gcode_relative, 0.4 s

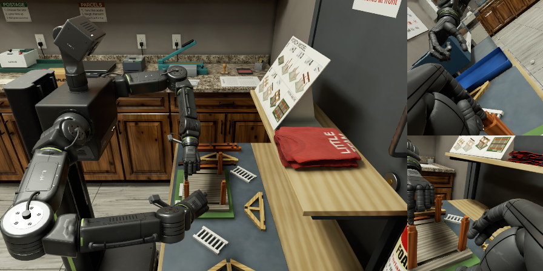R 446 -281 209, -15 63 -76, 76 56 32, 34, tips 13 16 105, 20 62 105, 5 63 105, -8 34 56, -18 33 50. L 421 -101 165, -5 -34 -94, -13 93 -34, 0, tips 17 -37 68, 14 -41 105, 5 -37 63, -8 -34 55, -19 -33 51. Base. Camera 481 -918 812, 0 87 -50, 100 0 0

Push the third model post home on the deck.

T1 G91 G1 X0.0 Y0.0 Z0.0 A0.0 B0.0 C0.0 S33.7
T2 G91 G1 X-0.9 Y0.1 Z-4.4
T2 M100 (index) 0.1 1.0 -0.4
